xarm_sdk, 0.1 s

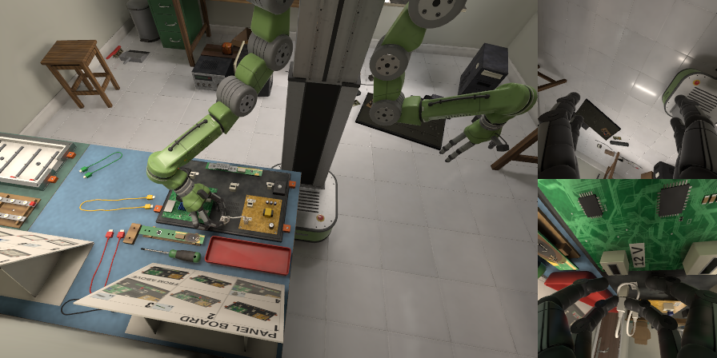R 468 -305 33, 19 59 -78, -98 18 -10, 44, tips 18 -30 130, 18 30 131, -18 2 139, -18 -19 146. L 125 523 141, -17 20 -96, 35 -90 -25, 126, tips 18 74 147, 18 -74 147, -18 -74 147, -18 74 147. Base. Camera 805 -94 825, -55 -7 -83, -14 99 1
right.set_servo_cartesian([467.9, -305.0, 32.7, -172.7, 37.9, -95.7])
right.set_gripper_position(297)
right.move_thumb(18.4, -30.1, 130.4)
right.move_index(18.4, 30.0, 130.8)
right.move_middle(-18.4, 2.3, 139.4)
right.move_ring(-18.4, -19.0, 146.0)
left.set_servo_cartesian([125.1, 523.3, 141.0, -165.5, 5.0, 22.2])
left.set_gripper_position(850)
left.move_thumb(18.4, 74.0, 146.6)
left.move_index(18.4, -74.1, 146.5)
left.move_middle(-18.4, -74.1, 146.5)
left.move_ring(-18.4, 74.1, 146.5)
base.move(0.0, 0.0, 0.0)

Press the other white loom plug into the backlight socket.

right.set_servo_cartesian([465.7, -302.4, 26.6, -173.6, 37.6, -96.1])
right.set_gripper_position(296)
right.move_thumb(18.4, -30.0, 130.4)
right.move_index(18.4, 29.6, 130.2)
right.move_middle(-18.4, 19.3, 145.4)
right.move_ring(-18.4, -22.4, 145.9)
left.set_servo_cartesian([125.8, 523.4, 140.9, -165.4, 5.0, 22.2])
